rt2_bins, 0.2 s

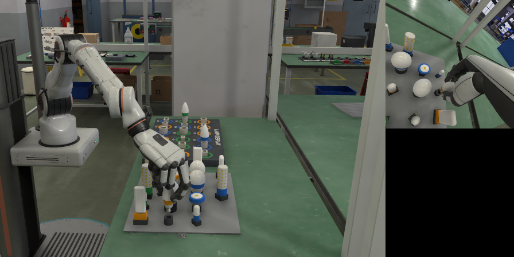R 581 -568 105, 0 0 -100, 91 -40 0, 27, tips 22 42 177, 33 90 178, 9 91 178, -14 57 86, -30 57 78. Base. Camera 678 -1632 662, -3 95 -32, 100 3 1

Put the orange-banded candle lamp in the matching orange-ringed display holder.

0 127 138 162 128 128 137 232 128 130 127 128 127 128 128 128 128 128 128 126 127 129 126 128 128 128
